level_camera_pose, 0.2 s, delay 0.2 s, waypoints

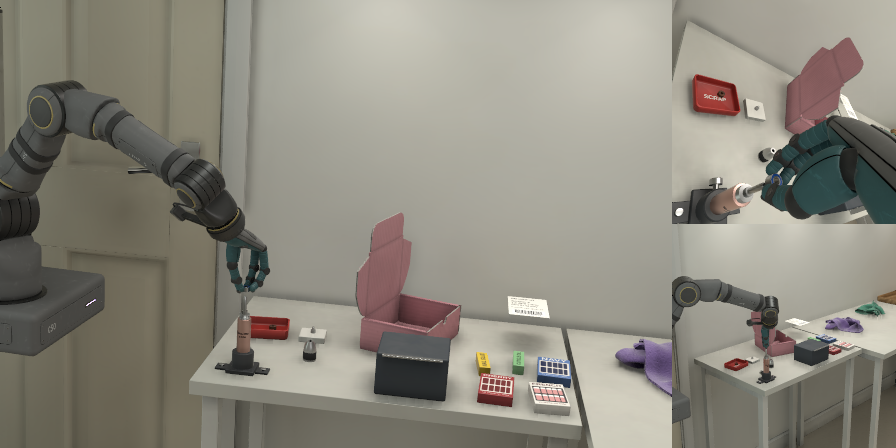R -124 514 1627, 0 100 0, 76 0 65, 7, tips 13 29 104, 20 48 105, 5 49 104. Camera 1428, 1 24 97, 100 -6 0
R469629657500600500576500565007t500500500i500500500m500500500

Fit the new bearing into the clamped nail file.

R469629657500600501576499565000t500506498i499496498m500497499
